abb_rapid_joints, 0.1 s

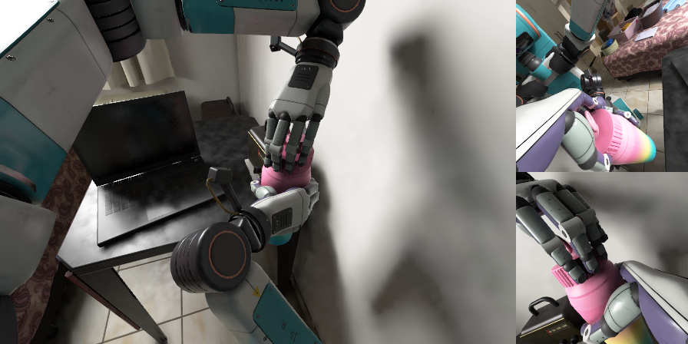R joints 30 -11 -68 117 -58 -104 125, 451 142 884, 81 45 -37, 49 -87 0, 87, tips 17 2 123, 20 107 115, 4 100 123, -13 102 120, -28 104 97. L joints 124 35 -107 92 141 -109 -122, 449 143 968, -2 -1 -100, 100 -1 -2, 69, tips 0 -7 121, 25 -90 123, 8 -92 123, -11 -89 120, -28 -85 105. Torso joints 256. Camera 160 40 1170, 68 36 -64, 47 -88 0
T_ROB_R: MoveAbsJ [30.3,-11.1,-68.5,117.4,-57.8,-103.7,124.8], vmax, fine, tool0;
T_ROB_R: g_MoveTo 86.8;
T_ROB_R: Set_thumb [16.5,2.1,122.8];
T_ROB_R: Set_index [20.1,107.4,114.6];
T_ROB_R: Set_middle [3.6,100.5,123.2];
T_ROB_R: Set_ring [-12.8,101.7,119.5];
T_ROB_R: Set_little [-28.1,104.3,96.6];
T_ROB_L: MoveAbsJ [123.7,34.6,-107.0,91.6,141.3,-108.7,-122.5], vmax, fine, tool0;
T_ROB_L: g_MoveTo 68.5;
T_ROB_L: Set_thumb [0.1,-7.1,121.4];
T_ROB_L: Set_index [25.1,-89.8,122.8];
T_ROB_L: Set_middle [7.9,-91.5,123.3];
T_ROB_L: Set_ring [-11.2,-89.5,119.7];
T_ROB_L: Set_little [-28.1,-85.0,105.3];
Set_torso [255.6];

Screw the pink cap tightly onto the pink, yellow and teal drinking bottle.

T_ROB_R: MoveAbsJ [30.4,-11.0,-68.5,117.7,-57.5,-103.8,124.4], vmax, fine, tool0;
T_ROB_R: g_MoveTo 93.1;
T_ROB_R: Set_thumb [15.4,-6.9,121.8];
T_ROB_R: Set_index [21.2,119.9,107.1];
T_ROB_R: Set_middle [3.6,108.1,122.1];
T_ROB_R: Set_ring [-12.8,109.2,117.1];
T_ROB_R: Set_little [-28.1,111.4,91.5];
T_ROB_L: MoveAbsJ [125.5,36.8,-109.7,87.0,142.8,-105.6,-116.0], vmax, fine, tool0;
T_ROB_L: g_MoveTo 53.5;
T_ROB_L: Set_thumb [9.8,-47.0,111.9];
T_ROB_L: Set_index [21.7,-70.7,123.8];
T_ROB_L: Set_middle [7.1,-71.7,120.9];
T_ROB_L: Set_ring [-11.8,-81.7,119.7];
